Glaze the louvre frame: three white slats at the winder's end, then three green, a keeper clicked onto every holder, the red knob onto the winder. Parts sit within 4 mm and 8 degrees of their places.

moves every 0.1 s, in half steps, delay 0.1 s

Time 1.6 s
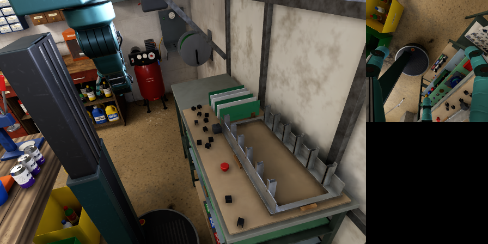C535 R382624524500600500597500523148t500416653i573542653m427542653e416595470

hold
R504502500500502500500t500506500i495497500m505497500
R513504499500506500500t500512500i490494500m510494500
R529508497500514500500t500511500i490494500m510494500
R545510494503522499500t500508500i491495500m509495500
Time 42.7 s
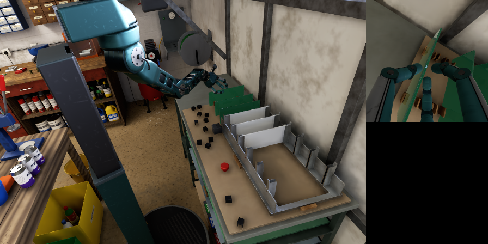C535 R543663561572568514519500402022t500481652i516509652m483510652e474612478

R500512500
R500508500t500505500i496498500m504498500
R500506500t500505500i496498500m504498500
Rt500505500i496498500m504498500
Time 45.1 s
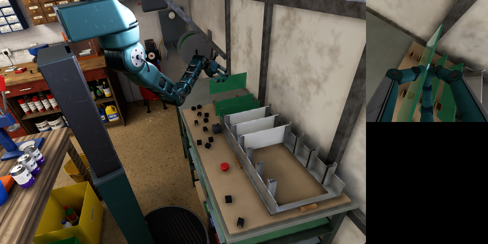C535 R545640548572568514519500402000t500488652i505503649m495503649e473620469

R521478392
R523482392
R523482390500502498500
R523484390
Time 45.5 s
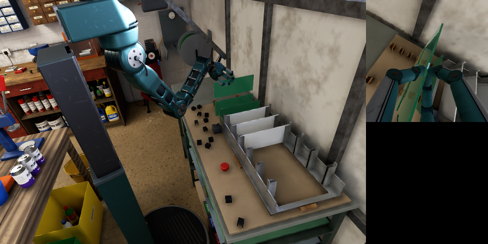C535 R549635528572568514519500402000t500488652i505503649m495503649e473627456

R521486390
R521486390
R523486390498502498500
R523488392
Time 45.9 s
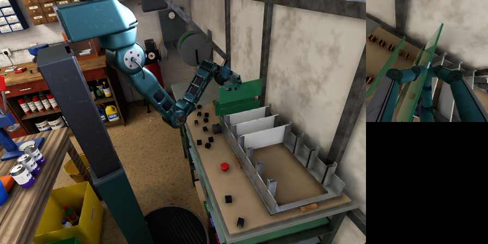C535 R554632502572567514519501402000t500488652i505503649m495503649e472631444

R523490392
R521492392
R521492390
R521494390
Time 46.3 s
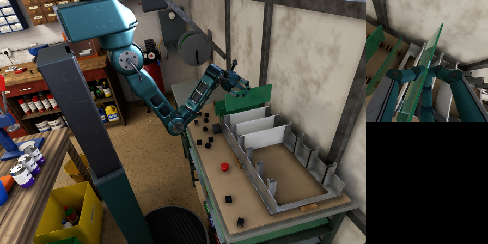C535 R559630479573567514519500402000t500488652i505503649m495503649e472633435

R521494392
R521496392
R521496392
R521496392
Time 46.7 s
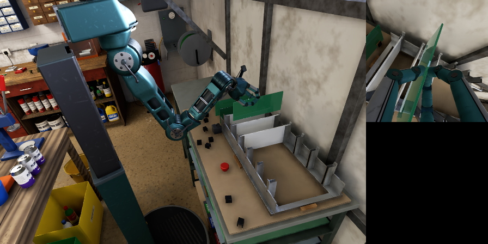C535 R564629456573567514519500402000t500488652i505503649m495503649e474633426

R523494392
R523496392
R521498392
R521500392
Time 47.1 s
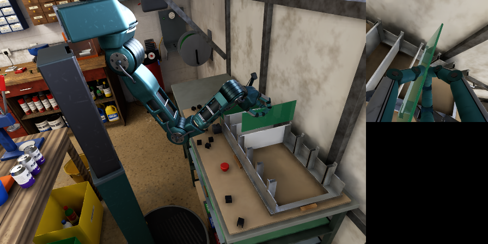C535 R569628432573567514518500402000t500488652i505503649m495503649e479631417

R521502392
R520506396
R516508407
R513510423
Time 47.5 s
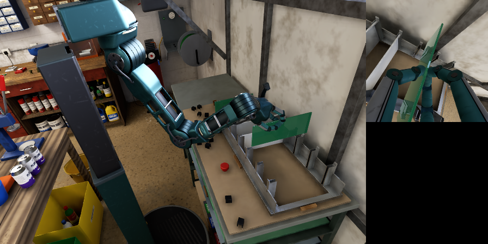C535 R573629409573567514518500402000t500488652i505503649m495503649e483627407

R508510447
R506508469
R502504488
hold
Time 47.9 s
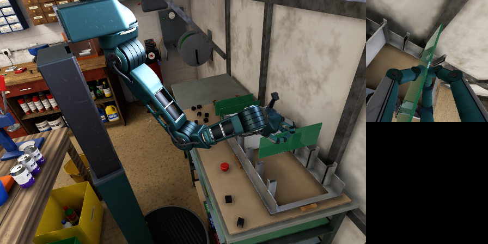C535 R575632397573567514518500402000t500488652i505503649m495503649e486624401

hold
hold
R498506500498502498500
R498514498498504498500
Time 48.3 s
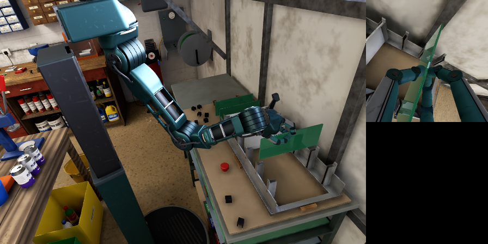C535 R576632397573567513518500402000t500488652i505503649m495503649e486624401

R498522500
R498526502
R498530502
R498534500
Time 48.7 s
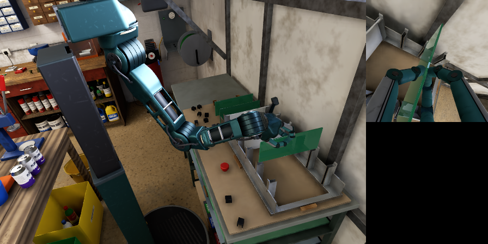C535 R576636396574566511516499401000t500488652i505503649m495503649e483625402

R498542500
R498550500
R500560500
R500566500
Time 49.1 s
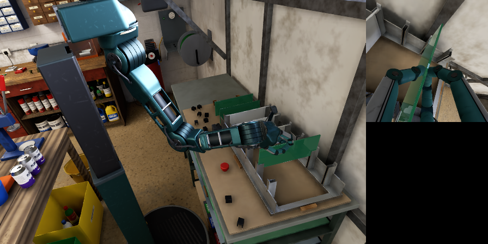C535 R575646396574566511516499401000t500488652i505503649m495503649e481627403

R498562500
R500554500
R500538500
R500524502t500536473i465480461m535480461
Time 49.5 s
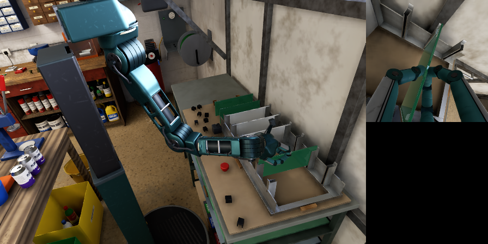C535 R576658396574566511516499401000t500488652i505503649m495503649e479628405

R500512502t500514493i485492490m514492490
Rt500499500i500500501m500500501
R500500500t500499500i501500500m499500500
Rt500499499i501501499m499500499
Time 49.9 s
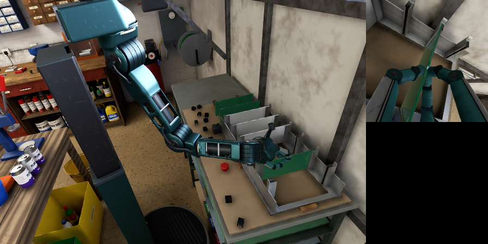C535 R575662396574566511516499401002t500486652i506503650m494504650e478629405

Rt500499499i501501499m499501499
Rt500496499i505503500m495503500
Rt500495500i508504501m492505501
Ri508505502m491505502
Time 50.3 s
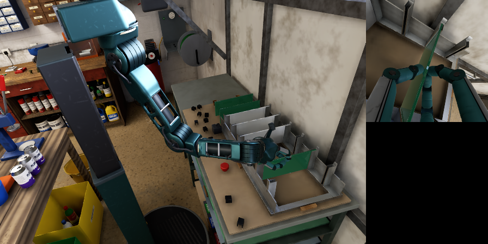C535 R576663396574566511516499401008t500483652i509505650m491505650e478629405

R498502500t500499501m495503502
R498502500
hold
hold
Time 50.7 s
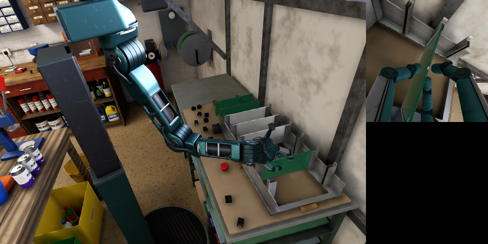C535 R575663396574566511516499401022t500480652i516509652m483510652e478629405

R500488502i500500501
R500474502
R500456500
R500444502
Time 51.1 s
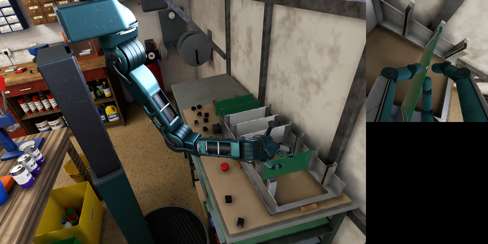C535 R575660397574566511516499401022t500480653i517510653m483510652e478629405

R497448514
R494460531500500502500
R488474561
R483486588500498502500
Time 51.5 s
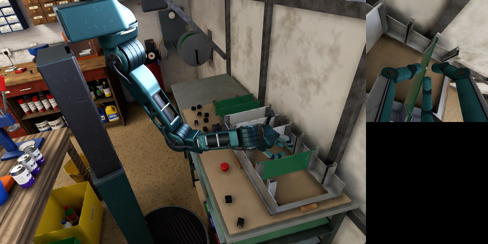C535 R575650399574567511516499401022t500480653i516509653m483510652e479629406

R479494606499498504500
R480496612
R478498612500500502500
R478500612499500504500
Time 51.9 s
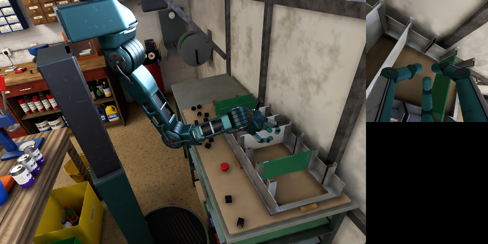C535 R571648420572569511517498401022t500480653i516509653m483510652e474632415

R478502612501498504500
R478504612
R478504612502498502500
R478504612499498504500
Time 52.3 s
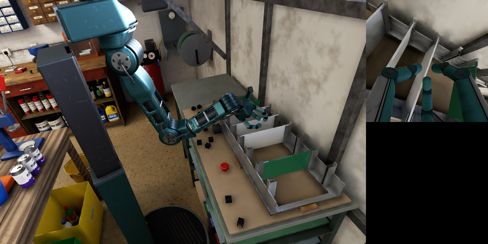C535 R565649447570570511517499401022t500480653i516509653m483510652e468635423

R479502610499498504500
R478504612
R478506612502500502500
R478506612501500504500
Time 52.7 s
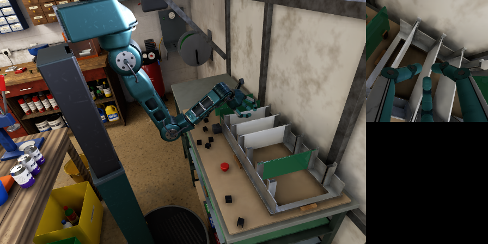C535 R561650472568572511518499402022t500480653i516509653m483510652e467635430

R478506612501498504500
R478508612
R479510610500498502500
R479512610499498504500
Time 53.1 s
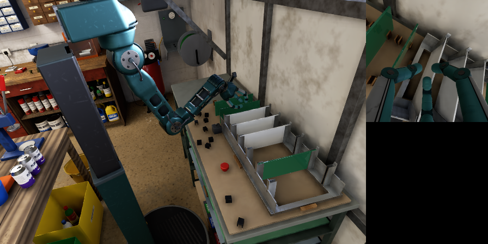C535 R556651496566574511518499402022t500480653i516509653m483510652e469633438

R479512610501498504500
R479514608501498504500
R481518598
R482518582502500502500
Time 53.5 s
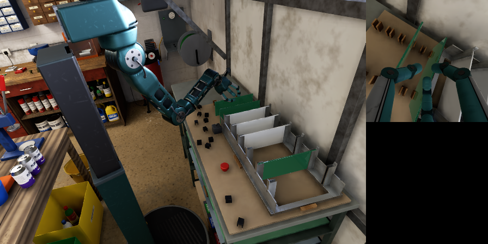C535 R552654519564576512519499402022t500480653i516509653m483510652e472629449

R488518553
R495516527
R498512510
hold
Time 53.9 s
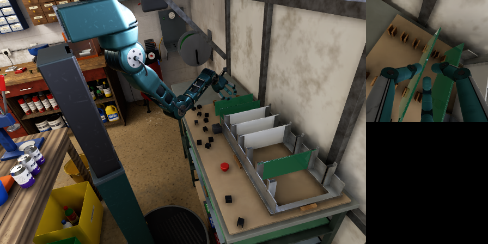C535 R549658529563576512518500402022t500480653i516509653m483510652e473626456

hold
hold
hold
R502500498
hold
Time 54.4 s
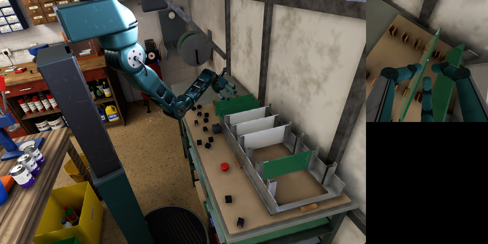C535 R549658529563576512519500402022t500480653i516509653m483510652e473626456

hold
hold
R500504500
R500510500
R500518500
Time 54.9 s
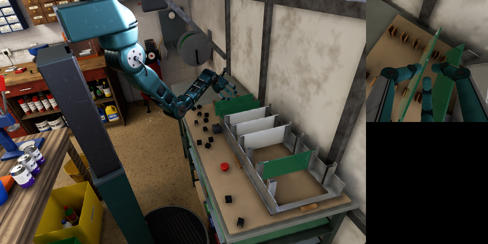C535 R550659529563576512519500402022t500480653i516509653m483510652e473626456

R500522498
R500524498
R500522500t500503500i497498500m502499501
R500518500t500505500i495497500m503498501
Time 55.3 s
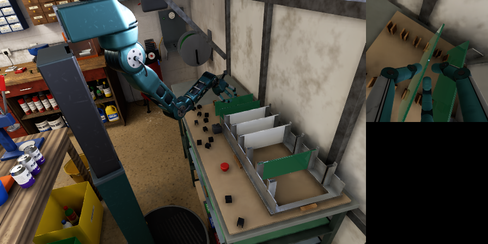C535 R550662529563576512519500402022t500480653i516509653m483510652e473627456

R500514500t500505500m504498500
R500508500t500505500i495497500m505497500
R500506500t500505500i495497500m505497500
Rt500505500i495497500m505497500
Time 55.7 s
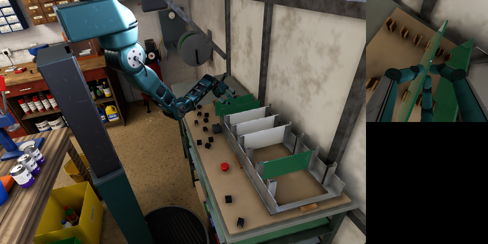C535 R550666529563576512519500402012t500486653i512507653m487507653e472627456

Rt500500499i499499499m506497499
Rm506496499
Rt500511495i487493493m512493493
Rt500530482i467481472m531482472
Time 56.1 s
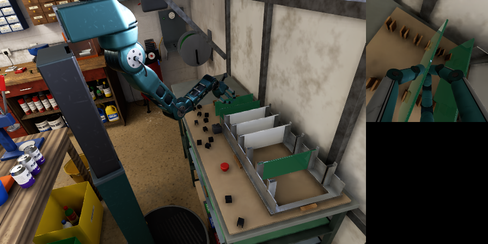C535 R550666529563576512519500402007t500486653i510505653m492505653e472627456

Rt500543466i456475448m543475446
Rt500545459i455474439m544474437
Ri456475438
Ri456475439m543475439
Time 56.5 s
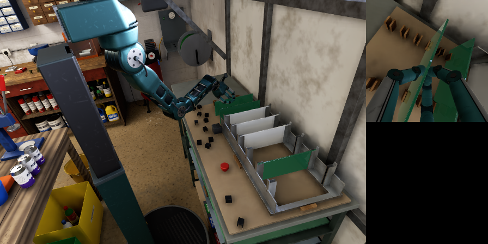C535 R550667529563576512519500402000t500488652i505503651m495503651e472627456

hold
hold
R498496502
hold
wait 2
